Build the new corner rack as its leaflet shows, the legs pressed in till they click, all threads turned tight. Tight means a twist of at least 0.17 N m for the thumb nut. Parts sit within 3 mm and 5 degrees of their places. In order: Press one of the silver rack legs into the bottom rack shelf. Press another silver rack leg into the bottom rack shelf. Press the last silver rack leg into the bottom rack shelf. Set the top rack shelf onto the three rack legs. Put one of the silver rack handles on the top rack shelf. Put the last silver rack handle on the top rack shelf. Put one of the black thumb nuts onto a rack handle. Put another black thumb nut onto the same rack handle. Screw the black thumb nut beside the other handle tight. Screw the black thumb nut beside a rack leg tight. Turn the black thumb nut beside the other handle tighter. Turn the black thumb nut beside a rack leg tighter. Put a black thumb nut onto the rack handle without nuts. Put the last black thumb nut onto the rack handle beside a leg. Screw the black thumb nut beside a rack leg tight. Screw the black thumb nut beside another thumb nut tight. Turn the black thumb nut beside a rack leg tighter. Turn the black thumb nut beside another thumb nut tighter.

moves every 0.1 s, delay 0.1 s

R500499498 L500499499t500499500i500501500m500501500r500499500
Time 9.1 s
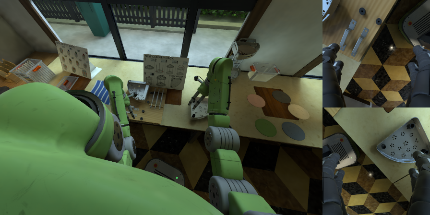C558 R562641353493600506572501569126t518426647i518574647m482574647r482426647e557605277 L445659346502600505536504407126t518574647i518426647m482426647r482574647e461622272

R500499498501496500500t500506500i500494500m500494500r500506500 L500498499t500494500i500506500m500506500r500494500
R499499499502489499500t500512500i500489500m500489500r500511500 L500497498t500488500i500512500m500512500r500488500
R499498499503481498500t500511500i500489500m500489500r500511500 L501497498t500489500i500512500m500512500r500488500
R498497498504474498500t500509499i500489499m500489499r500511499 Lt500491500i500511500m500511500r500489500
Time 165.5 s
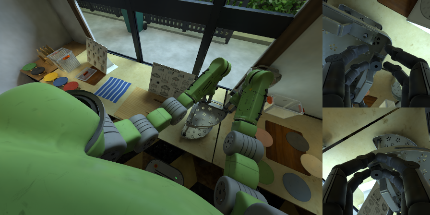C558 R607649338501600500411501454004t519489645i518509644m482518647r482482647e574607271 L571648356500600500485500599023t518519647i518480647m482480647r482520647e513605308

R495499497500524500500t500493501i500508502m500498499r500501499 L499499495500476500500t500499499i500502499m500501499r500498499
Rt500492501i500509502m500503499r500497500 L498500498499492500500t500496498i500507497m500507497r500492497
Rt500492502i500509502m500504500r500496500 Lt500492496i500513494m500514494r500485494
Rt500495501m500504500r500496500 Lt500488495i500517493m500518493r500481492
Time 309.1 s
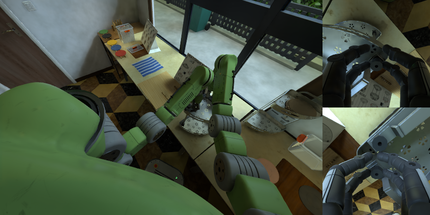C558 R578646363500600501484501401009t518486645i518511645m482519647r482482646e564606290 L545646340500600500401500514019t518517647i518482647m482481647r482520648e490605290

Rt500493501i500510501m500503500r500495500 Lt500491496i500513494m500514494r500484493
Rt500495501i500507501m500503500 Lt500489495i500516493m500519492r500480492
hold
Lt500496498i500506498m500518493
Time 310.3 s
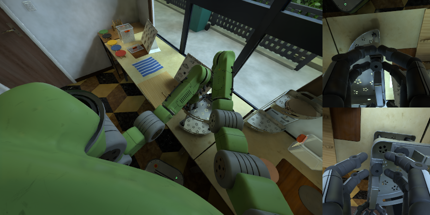C558 R576645367500600499582499443028t518478647i518522646m482523646r482477646e562599293 L542646343500600499472501596000t518508642i518495641m482482646r482517646e489603291

R494501500501458500500t500505500r500504500e497497500 L500499504500544500500t500499500i500502499m500516494r500483493e503500504
R496499498500479500500t500505500i500495500m500501500r500504500e499498500 L500499501501522500500t500505502i500494502m500508497r500492497e501498503
Rm500501500r500504500e500499502 Lt500512504i500485505m500498500r500502500
Rr500504500 Lt500513504i500483506m500495501r500505501
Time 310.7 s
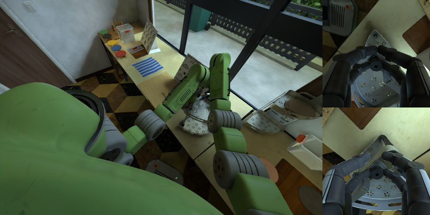C558 R574647368500600500599499488016t518484647i518516647m482521647r482482646e561600293 L542647345499600500522500598001t518510644i518493642m482482646r482518646e489603291

R502499498501513500500t500501499i500498499m500495499r500503499 L500499497500487499500t500510502i500487504m500495501r500505500
R505499497501534500500t500505498i500492497m500488497r500509497 L499499494500465499500r500504500
R507500495500549500500t500510495i500485493m500481493r500516493 L499500492500450500500r500502500
R507499494500553500500t500511495i500484493m500479492r500519492 L501500491499446500500
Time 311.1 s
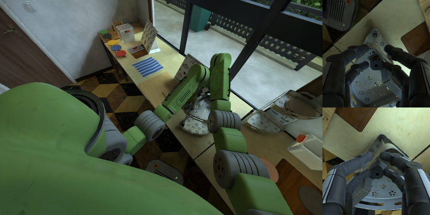C558 R575647367501600500590500457006t518488645i518511645m482519647r482483646e562601292 L542647343500600500488500599028t518522646i518478647m482477647r482523647e489606291

R506499492500553500500 L504499491499445500500r500499500e503505500
R504499491500553500500t500502499i500496498m500485494r500514494 L505499492500445500500e503498499
R502499491500553500500t500496502i500506503m500496499r500504499e502504501 L505499493500445500500t500496500i500506500m500505500r500495500e503499500
R501498490500553500500t500495502i500508503r500503499 L506499494500445500500r500495500e505499501
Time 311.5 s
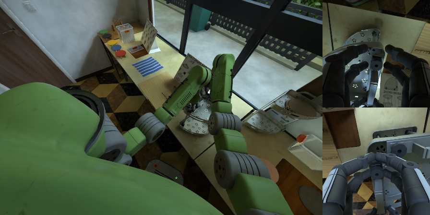C558 R577646365501600500532500405000t518492643i518505642m482518646r482483646e563604291 L543646340500600500419500558029t518523646i518478647m482477647r482522647e489606290

R500499491500542500500t500495502m500497499r500503499e501503498 L506499496500457500500t500496500m500505500r500495500e505500502
R499499495499521500500t500493501i500508502m500499499r500500499e501500499 L503500498500478500500t500496501i500505500m500506500r500499500e503500502
R500499498499506500500t500491502i500510502m500503500r500496500e501498502 L500499499t500496501
R500499499500500500500t500491501i500510501m500503500r500495500 Lt500499500i500502499m500503499r500496499
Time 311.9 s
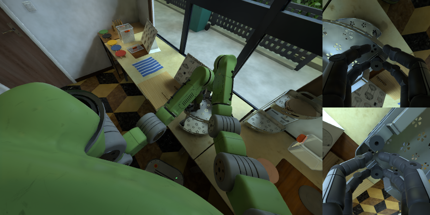C558 R578646363500600499483500401012t518485646i518513645m482519646r482482646e563606290 L545646340500600500401500512017t518517647i518484647m482482647r482520647e490606290

R499495501500487500500m500504501 L497500499500514500500t500496498i500507497m500508497r500489497
R499489504500466500500i500504500m500502500 L494500500500536500500t500493496i500513494m500515494r500483494
R498487505500451500500 L492499502500550500500t500490495i500516493m500519492r500479492
R497492505500447500500 L492499504500554500500t500492496i500513494m500520491r500479491
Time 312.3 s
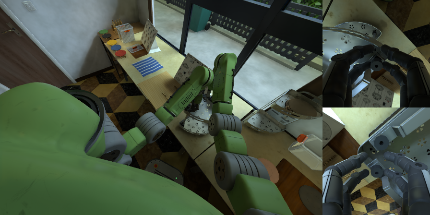C558 R578644364500600499516499401028t518478646i518522646m482523647r482477646e563601292 L544646340500600500411500545002t518511644i518494643m482483647r482518647e488604289

R495502505500447500500 L494499505500555500500e499497504
R494510505501447500500 L495499506500555500500t500502501i500498501m500511496r500489496e501501505
R494510504501447500500t500505500i500496500m500495500r500505500 L497499507500555500500t500506502i500492503m500504498r500495498e502499506
R493504502500447500500e497498502 L499499507500555500500e503497506
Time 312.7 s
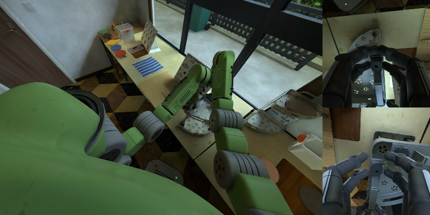C558 R576646367501600500582499443028t518478646i518522646m482523646r482477646e562599292 L542646343500600499472501596000t518510644i518496642m482483647r482518647e488603291

R494500500500459500500e498500502 L499499505501543500500t500505502i500493503r500495499e503498505
R496499499501479500500t500505500i500496500m500501500r500505500e499501502 L499499501501522500500t500505501i500492502m500501499r500499499
Ri500496500m500501500r500501500e500499501 Lt500507501i500489502m500497500r500503500
R500499498500501500500i500496500r500500499 L500499498500500500500t500506501i500489502m500495501r500503500
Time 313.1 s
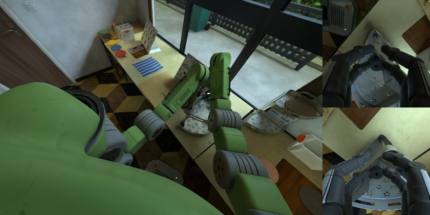C558 R574647368501600500599499488017t518484646i518518646m482521647r482482647e561599292 L541647345500600500522500598014t518517646i518487645m482482646r482519647e489603291

R502499497500514500500t500502499i500497499m500493498r500505498 L500499497500486500500i500492501m500495501r500503500
R505499496500534500500t500506497i500491496m500486495r500512495 L500499494500465500500m500497500
R507499495500548500500t500510495i500485493m500479492r500519493 L500499491500450500500
R507499494500553500500t500510495i500485493m500479492r500520492 L502500490500445500500
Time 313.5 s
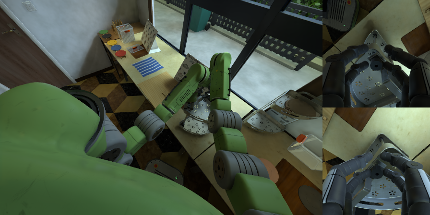C558 R575647367501600500590499456006t518489645i518511644m482519646r482483646e562601292 L542646343500600500488500599028t518522647i518478647m482477647r482523647e489606291

R506499493500553500500t500506497i500491496m500480492 L503500491500445500500e502505499
R504499492500553500500t500501499i500498499m500485494r500516494 L505499492500446500500e502499499
R503499490500553500500t500494503i500508504m500495499r500505499e503505500 L506499493500446500500t500495500i500505500m500505500r500495500e503498500
R501498490500553500500t500494503i500509504m500496499r500504499e501506495 L507499495500445500500e505497501
